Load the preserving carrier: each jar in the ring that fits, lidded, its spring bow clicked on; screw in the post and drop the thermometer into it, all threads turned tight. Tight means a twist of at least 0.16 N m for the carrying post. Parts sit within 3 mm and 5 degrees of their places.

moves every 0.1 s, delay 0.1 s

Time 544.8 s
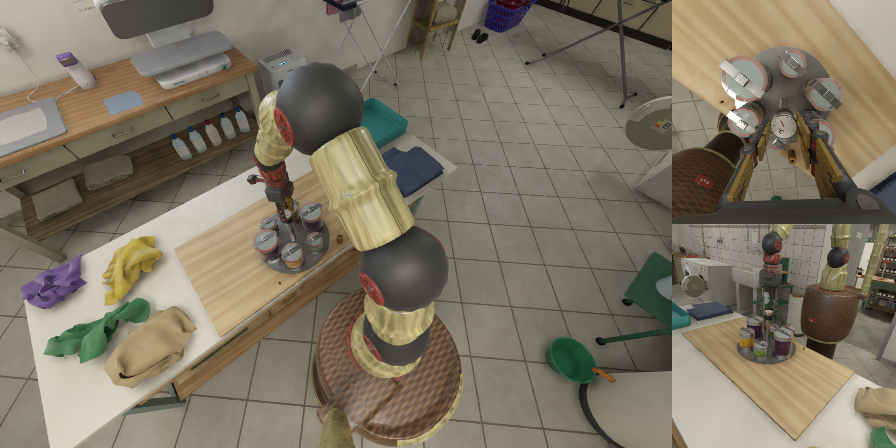C559 R453701386500600501515499599041e494556325

hold
hold
hold
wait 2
R501488500
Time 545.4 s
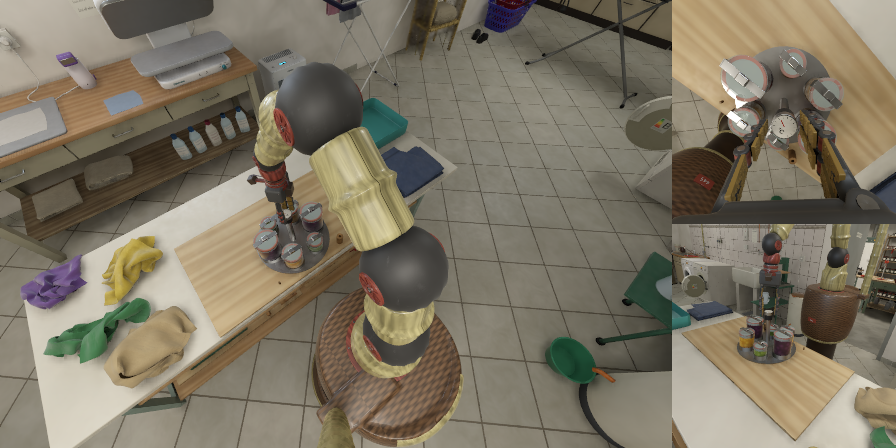C559 R453701386500600501515499599052e494556325

R502477499
R503465497
R506460494500500500528
R510459487
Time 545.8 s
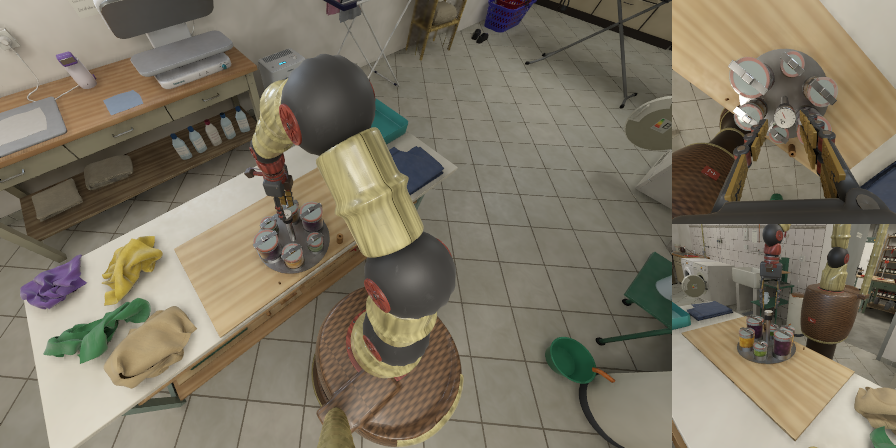C559 R453690385500600501515499599052e497552320

R514463480
R514470481
R511478486
R506489493
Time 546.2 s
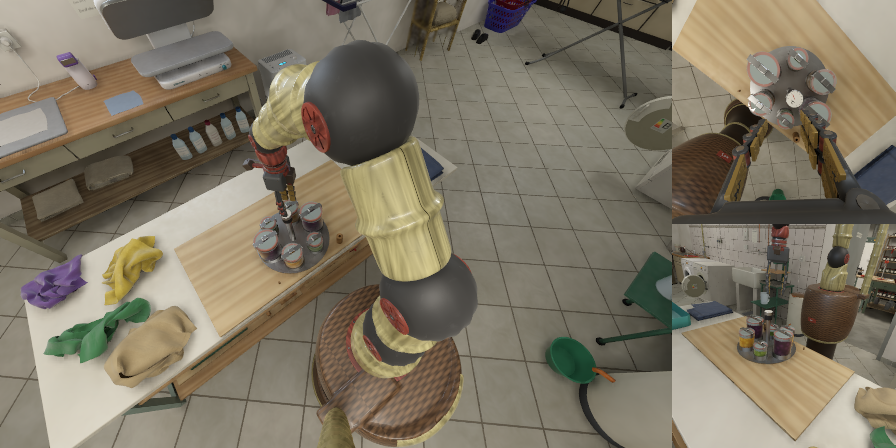C558 R458676378500600502515499599057e505544309

hold
R501500500
hold
hold
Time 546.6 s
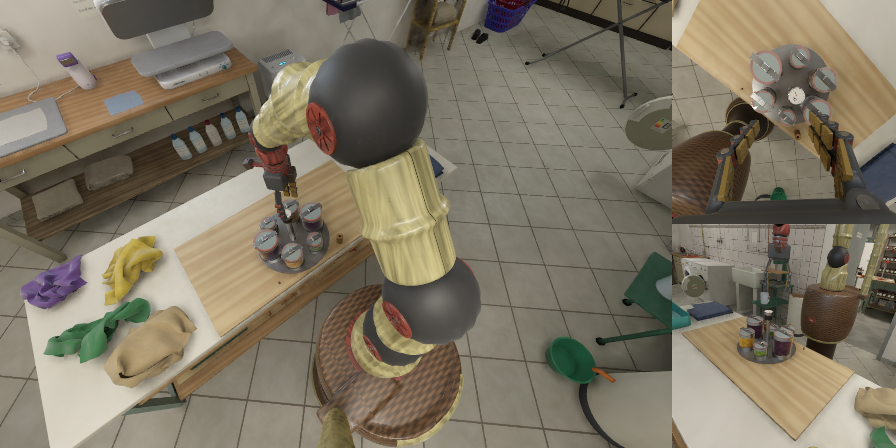C559 R459675377500600501515499599080e506543307

hold
hold
hold
hold
